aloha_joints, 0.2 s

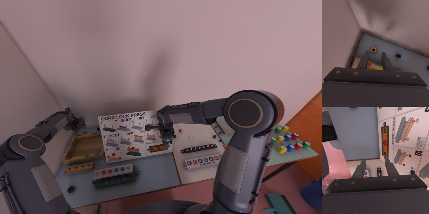R joints -20 28 0 107 -23 55 -55, 419 -104 156, 0 0 -100, 100 0 0, 52. L joints 26 56 11 52 -35 42 10, 697 457 83, 43 13 -89, 28 -96 0, 34. Torso joints 492. Base. Camera 57 -14 734, 76 -14 -64, -18 -98 0
[0.447, 0.972, 0.197, 0.910, -0.618, 0.728, 0.173, 0.31, -0.354, 0.489, -0.002, 1.863, -0.404, 0.956, -0.956, 0.47, 0.492, 0.000, 0.000, 0.000]

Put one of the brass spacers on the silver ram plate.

[0.468, 1.074, 0.225, 0.774, -0.606, 0.733, 0.089, 0.31, -0.354, 0.489, -0.002, 1.864, -0.404, 0.956, -0.956, 0.47, 0.493, 0.000, 0.000, 0.000]
